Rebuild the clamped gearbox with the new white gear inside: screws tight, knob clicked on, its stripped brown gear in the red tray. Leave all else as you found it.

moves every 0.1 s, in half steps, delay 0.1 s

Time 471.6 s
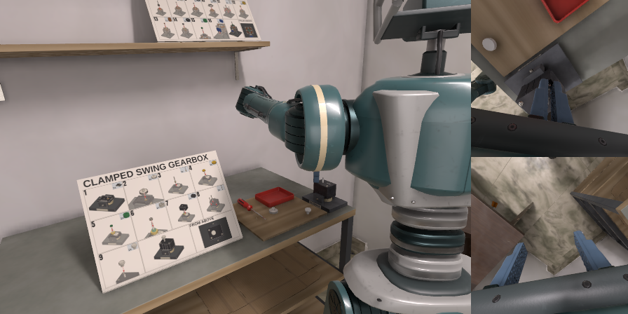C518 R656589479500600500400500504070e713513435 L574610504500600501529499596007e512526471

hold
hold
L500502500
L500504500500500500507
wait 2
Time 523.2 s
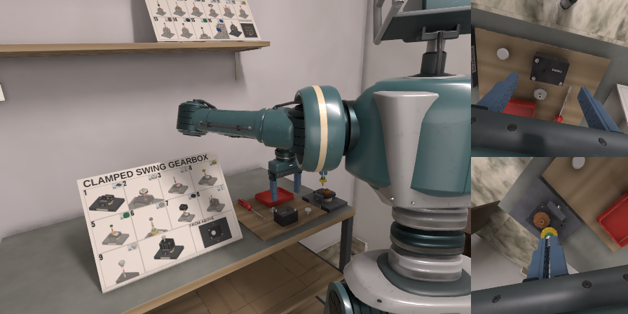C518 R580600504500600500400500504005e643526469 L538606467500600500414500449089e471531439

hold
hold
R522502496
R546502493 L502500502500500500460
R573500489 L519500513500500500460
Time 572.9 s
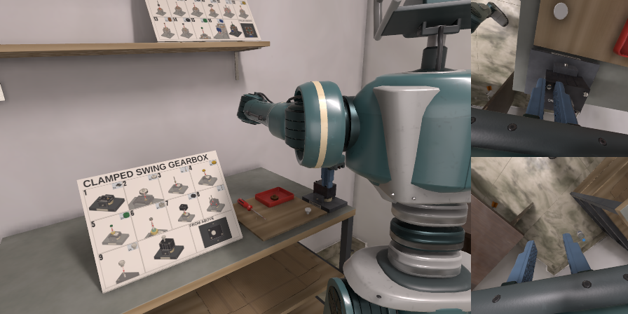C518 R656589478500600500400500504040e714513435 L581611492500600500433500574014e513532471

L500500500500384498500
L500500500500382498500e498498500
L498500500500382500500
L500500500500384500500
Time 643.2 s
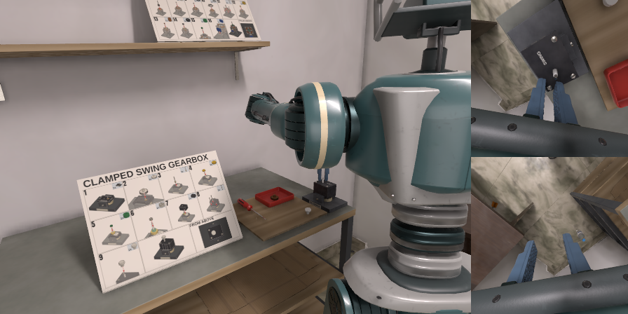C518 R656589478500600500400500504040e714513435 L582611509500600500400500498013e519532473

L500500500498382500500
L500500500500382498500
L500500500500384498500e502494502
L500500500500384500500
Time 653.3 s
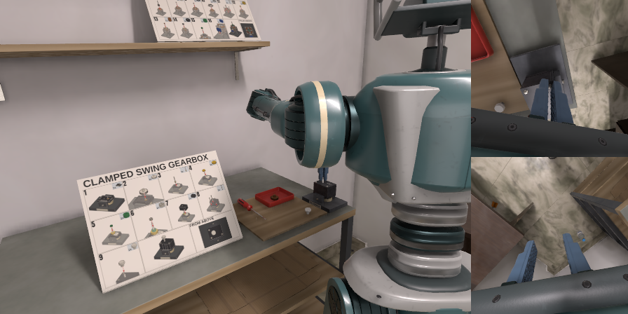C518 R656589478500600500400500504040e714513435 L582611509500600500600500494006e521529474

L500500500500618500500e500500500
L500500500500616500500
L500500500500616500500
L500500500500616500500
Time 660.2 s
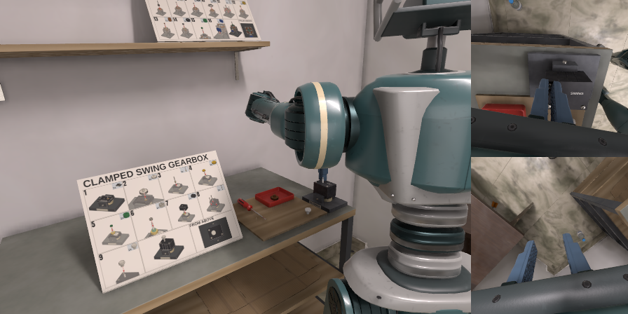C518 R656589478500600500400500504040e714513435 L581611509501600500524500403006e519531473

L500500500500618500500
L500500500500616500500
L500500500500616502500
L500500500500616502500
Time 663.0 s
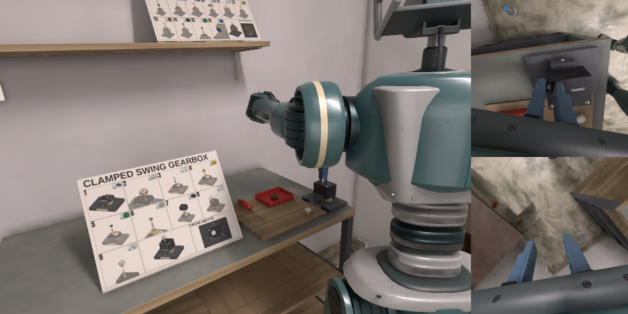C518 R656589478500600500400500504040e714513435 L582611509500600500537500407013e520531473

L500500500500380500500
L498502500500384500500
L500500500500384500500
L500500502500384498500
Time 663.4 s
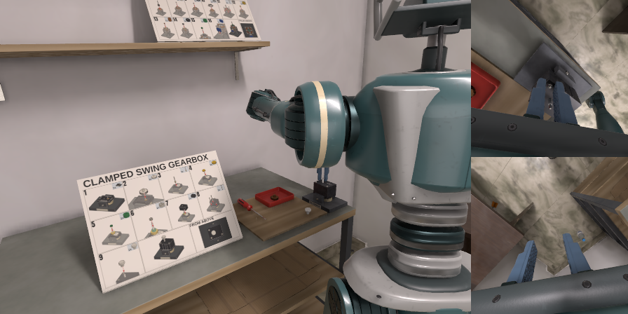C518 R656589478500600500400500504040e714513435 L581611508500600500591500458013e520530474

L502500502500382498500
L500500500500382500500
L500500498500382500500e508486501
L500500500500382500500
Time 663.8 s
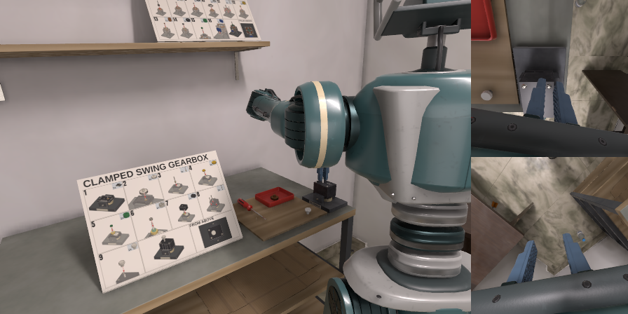C518 R656589478500600500400500504040e714513435 L582611509500600500586500551013e521528474

L500500500500382500500
L500500500500382500500
L500500500500390498500
L500500500500430498500
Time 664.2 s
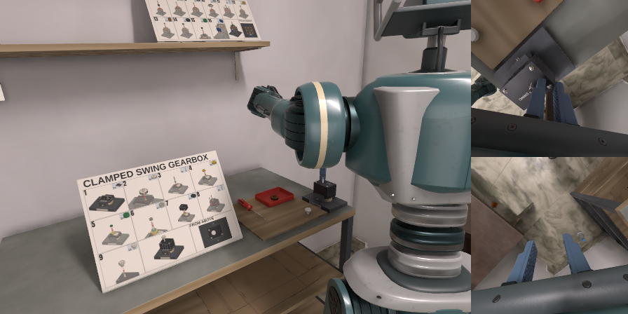C518 R656589478500600500400500504040e714513435 L582611509500600500520500598013e521527474

L500500500500472500500
hold
hold
hold
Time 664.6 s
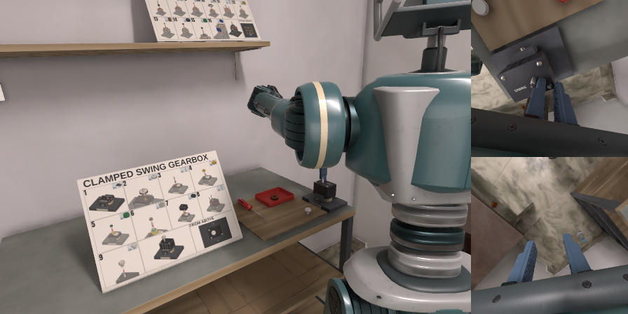C518 R656589478500600500400500504040e714513435 L582611509500600500508500600013e522527474

L500500500500550500494
L500500500500598500500
L500500500500618502500
L500500500500620502500
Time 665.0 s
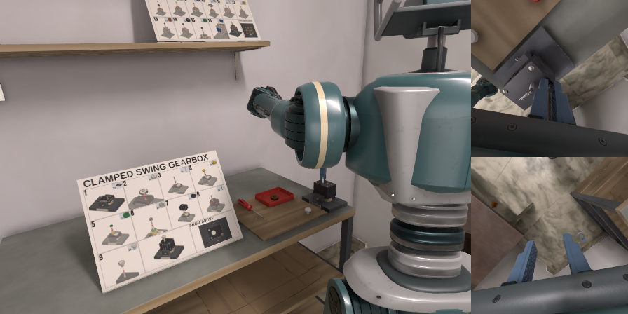C518 R656589478500600500400500504040e714513435 L582611509501600500550500586007e521527474

L500500500500620500500
L500500500500620500497e498504500
L500500500500620500500
L500500500500620502500
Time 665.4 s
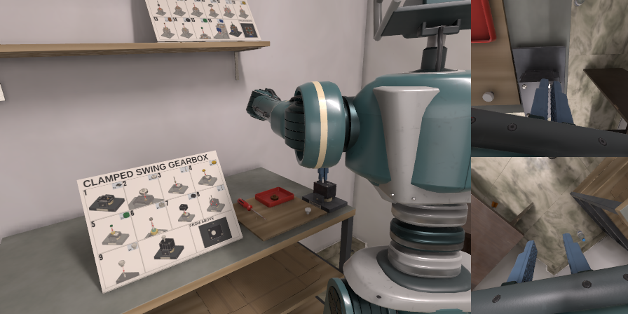C518 R656589478500600500400500504040e714513435 L582611509500600500598500518006e520529474

L500500500500620500507
L500500500500620500500
L500500500500622500500
L500500500500622500500e500502500
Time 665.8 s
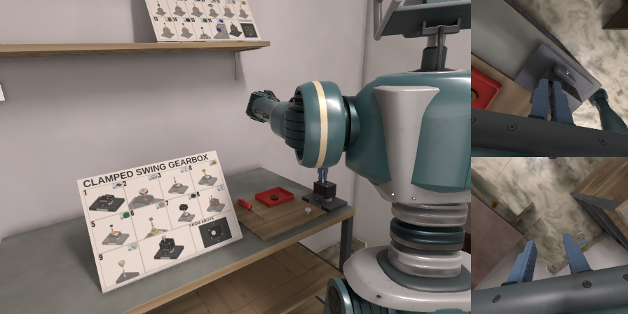C518 R656589478500600500400500504040e714513435 L581611509500600500576500435006e520531473

L500500500500618500500
L502500500500620500500
L502500500500622500500
L500500500500620500500
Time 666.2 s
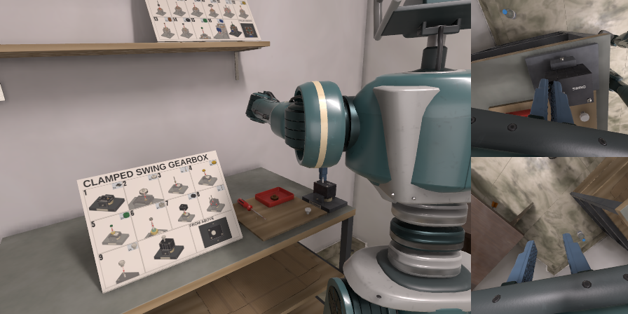C518 R656589478500600500400500504040e714513435 L582611509500600500488500401007e520532473

L500500500500620500500
L500500500500620500500e500496502
L500500500500620502500
L500500500500618502500
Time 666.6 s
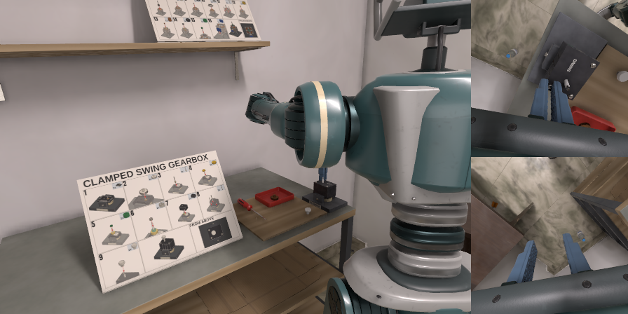C518 R656589478500600500400500504040e714513435 L582611509500600500423500436007e519532473

L500500500500620500500
L500500500500612500500
L500500498500572500500
L500500500500528500510
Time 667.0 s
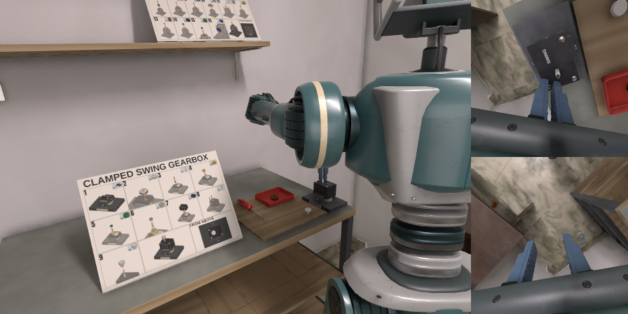C518 R656589478500600500400500504040e714513435 L582611509500600500401500515007e519533473

L500500500500504500507
L500500500500500500500
hold
hold
hold
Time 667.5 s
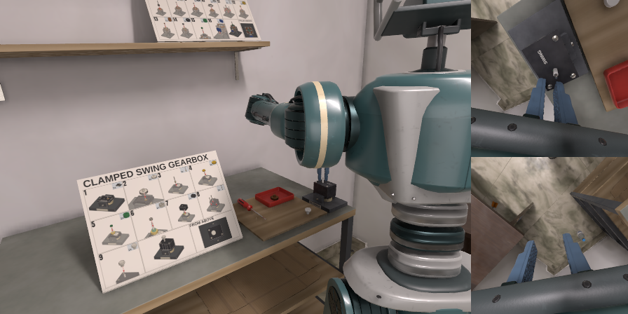C518 R656589478500600500400500504040e714513435 L582611509500600500402500517014e519533473

L500478500
L494458498500494500529
L476460496500460500500
L455476491500422500500
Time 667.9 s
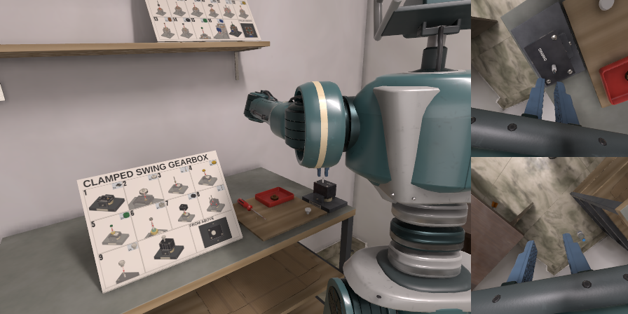C518 R656589478500600500400500504040e714513435 L581606508500600500401500513020e518531473

L441490488500396500500e449482484
L437496486500390500500e446480480
L437500486498386498500
L437500486500388498500
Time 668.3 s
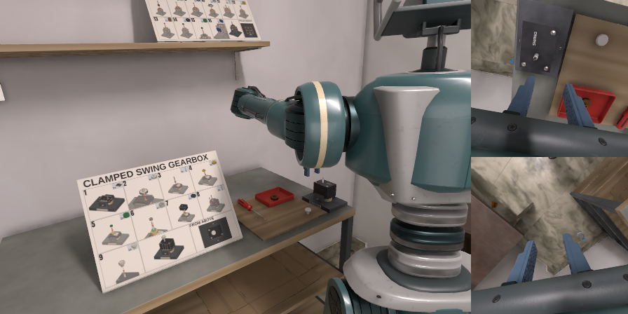C518 R656589478500600500400500504040e714513435 L569604506500600500418500443043e508527470

L435500487500388500500
L437500486500388500500
L437502488498388500500e450492470
L435502489498386500500e454492469
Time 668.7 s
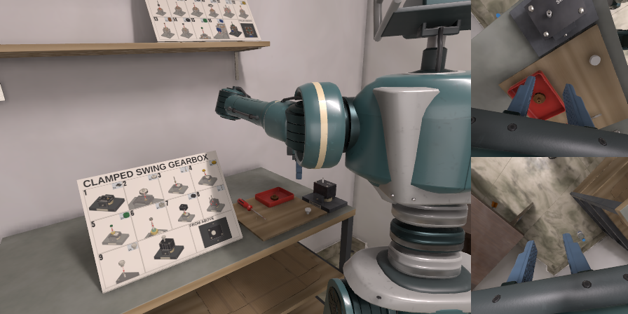C518 R656589478500600500400500504040e714513435 L555604503500600500486500401043e497526464

L433504487500388500500e449496464
L427506483500386500500e449498460
L418508482500388500500
L408510481500386500500
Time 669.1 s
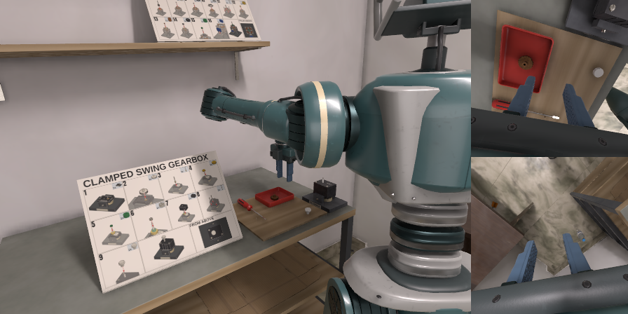C518 R656589478500600500400500504040e714513435 L540605499500600500564500423043e486525456

L404514481500388500500
L404516481500390500500
L404518479498388500500e454508439
L408516481500392500500e460506441
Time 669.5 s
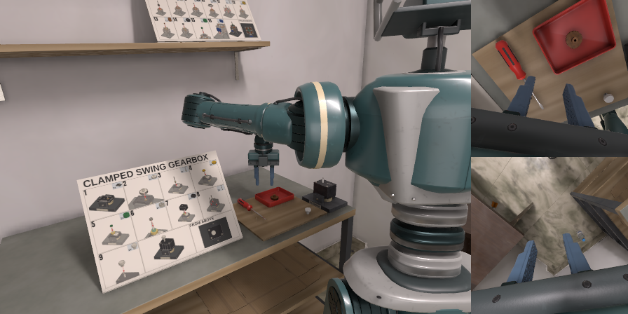C518 R656589478500600500400500504040e714513435 L518608494500600500600500504043e472527440

L427512485500414500500e473506456
L447508490500438500500
L474502496500468500500
hold
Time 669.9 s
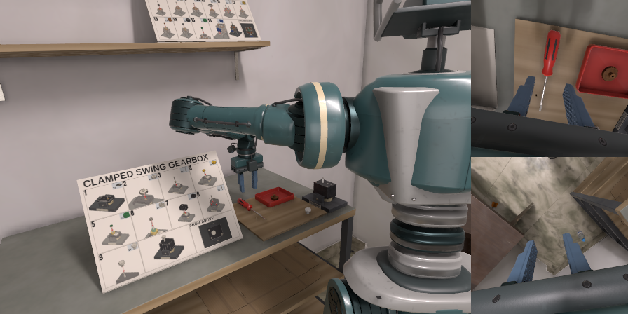C518 R656589478500600500400500504040e714513435 L506610492501600500587500549043e468528432

hold
hold
hold
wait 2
L500524500
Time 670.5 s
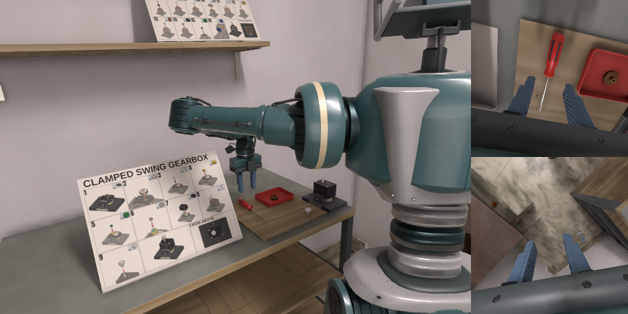C518 R656589478500600500400500504040e714513435 L506610492500600500587500550043e468528432

L502550502500502500500
L502570502
L502574502
L500568500
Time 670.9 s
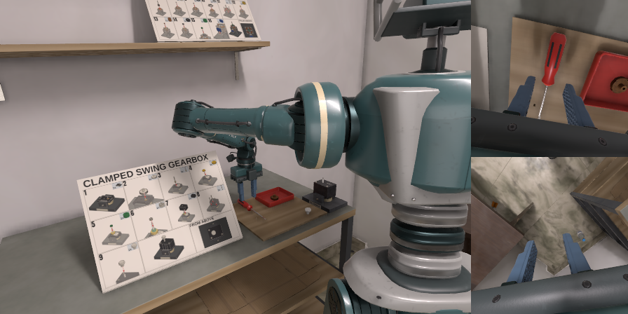C518 R656589478500600500400500504040e714513435 L506621492500600500587500549043e469531435

L500552500
L500530500
hold
hold
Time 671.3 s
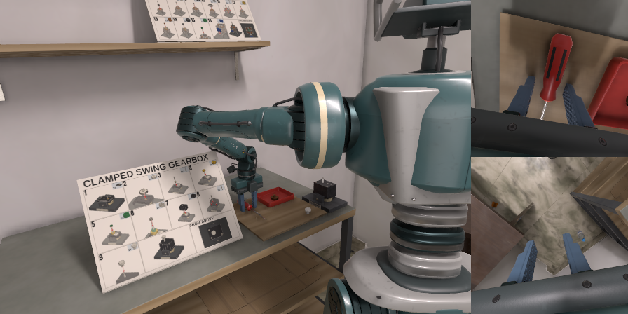C518 R656589478500600500400500504040e714513435 L507630492500600500587500549043e471535439

L500498500500502500460
L500500500500502500460
L500500500500500500460
hold
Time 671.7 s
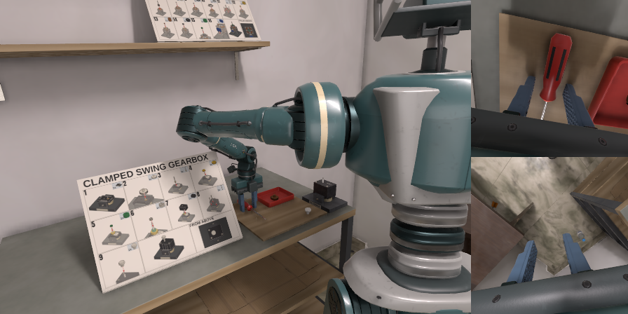C518 R656589478500600500400500504040e714513435 L507630492500600500588500548043e471535439

hold
L500500500500500500466
hold
hold
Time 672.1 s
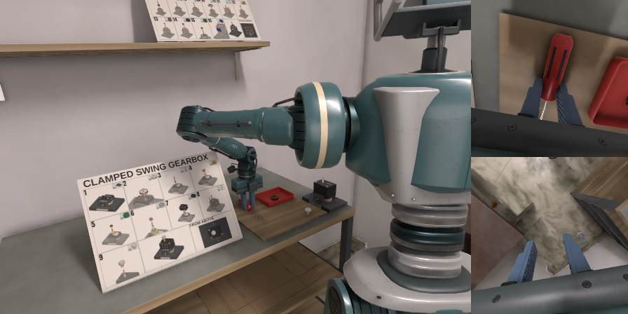C518 R656589478500600500400500504040e714513435 L507630492500600500588500548022e471535439

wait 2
L500478500
L500452500e489478485
L500422500e488470477
L504406500e486470475
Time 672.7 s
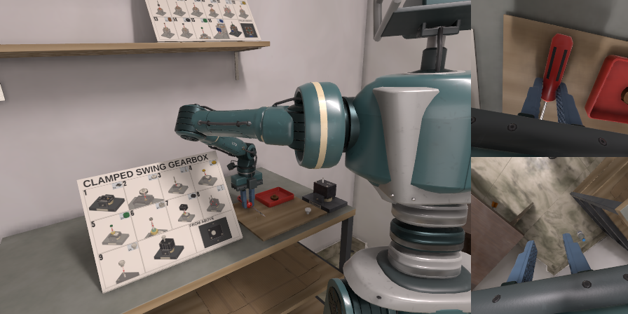C518 R656589478500600500400500504040e714513435 L506623492500600500588500548021e470531436

L514398499e491472481
L528402496500506498500
L546418495499532490500
R496498500500500502510 L564440493500562478500
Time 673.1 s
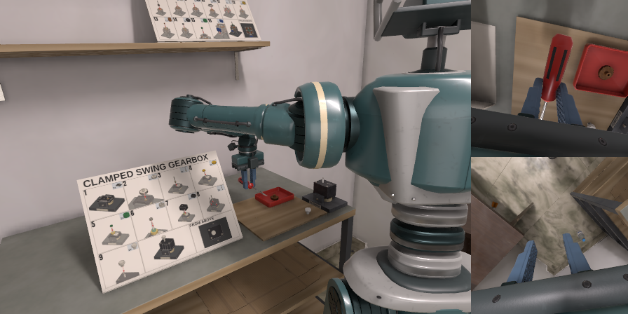C518 R656589478500600500400500504040e714513435 L509605492501600500588499547021e468527432

R478488504501500510500 L580458492506580470500
R452474507501500518500 L592468491512586467500
R424458509502502528500 L599476489518588467500
R405448511503502538500 L603478489524588466500e509502517
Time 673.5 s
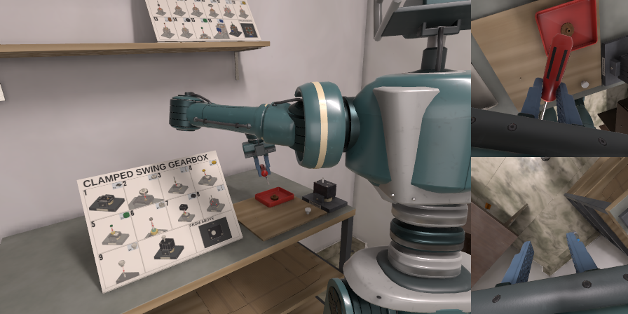C518 R649585479491600501401491504050e713513436 L528594490523597499597477487021e469526434

R397442513503500542500 L605480488529588464500e509502517
R397440513503500542500 L605478488533586464500
R395438514501500544500e483502521 L607478488539584463500
R395438514503500544500e482502523 L605476488543580463500
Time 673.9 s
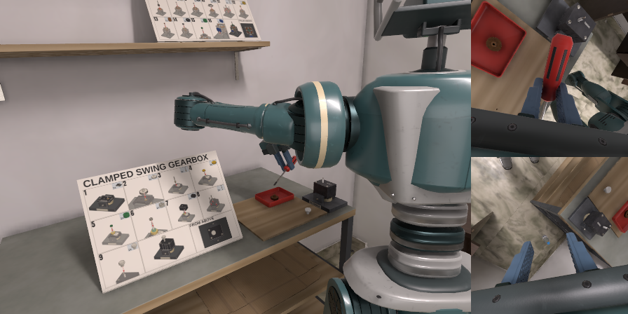C518 R630575481466594502406466504050e711513439 L548590488543590498567466434021e471527437

R395438514503500544500e482506525 L603478489548574465500
R397442513503502542500 L599478489550568464500
R409460511503502536500 L580482492544554471500
R424484507502500526500 L556486496532538478500
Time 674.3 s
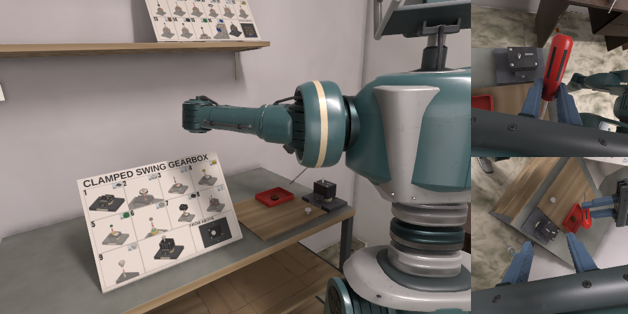C518 R605561483436577504423436504050e705515446 L572584486566575497508488401021e475532445

R440510506501500514500 L530492498519520489500
R450526504500500506500
R460534501e470502526
R470532502e475498520
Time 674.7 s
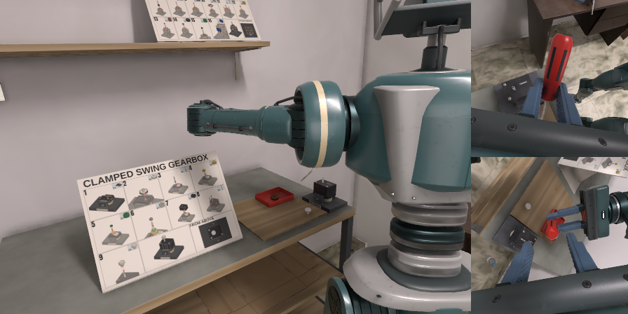C518 R593563484430571503429430504050e699517452 L577583485570571497495500400021e476533446

R484518501e485500511
R494506500
hold
R500500500
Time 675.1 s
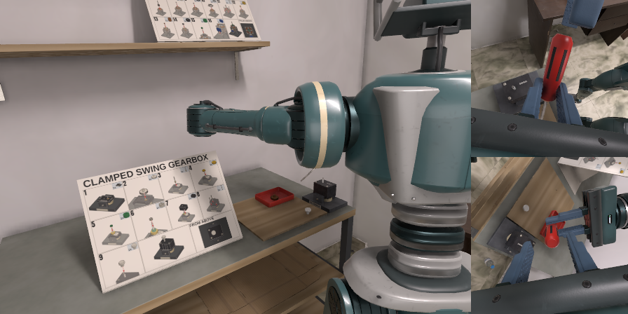C518 R590567485430571504429429504050e697517453 L577583485570571497496500400021e476533446

L500500500
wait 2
R487512511500500500490
R473524520
R461536517
R458540507
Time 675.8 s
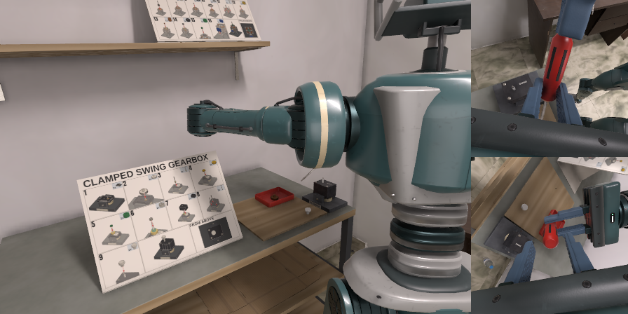C518 R586570487430571504429430504040e692519457 L577583485570571497496500400021e476533446

R462538503
R466532500 L500500500500500498500
R480520501 L500500500
hold
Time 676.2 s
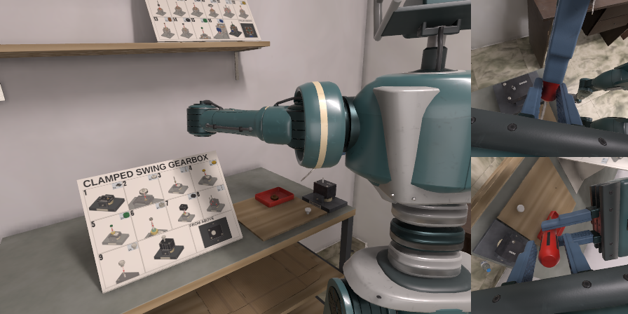C518 R579577488430571504429430504040e686521461 L577583485571571497495500400021e476534446

hold
R502498500500500500460
hold
R500500500
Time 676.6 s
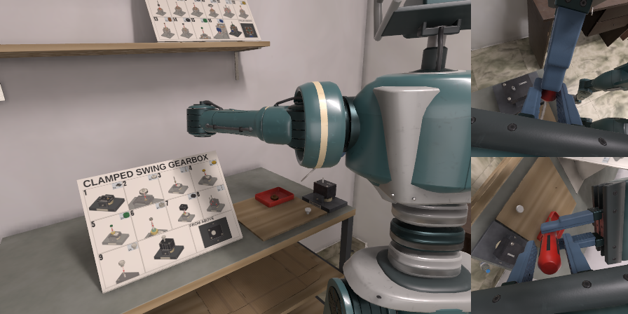C518 R578578488430571504429430504035e686521461 L577583485571571497495500400021e476534446

hold
hold
hold
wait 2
L500500500500500500521
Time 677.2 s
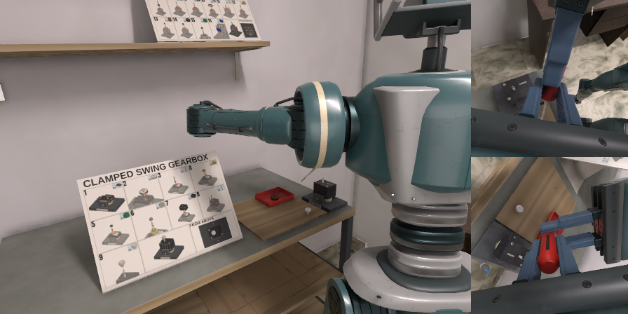C518 R578578488429571504429429504022e686521461 L577583485571570497495500400021e476534446

hold
hold
hold
hold
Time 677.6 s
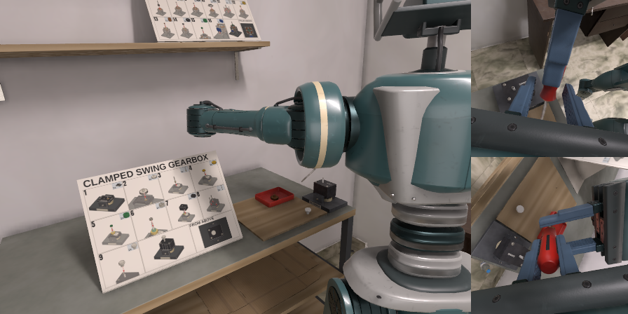C518 R578578488430571504429430504022e686521461 L577583485571570497495500400042e476534446

hold
L492492501
L478478502
L462460503
L446444502
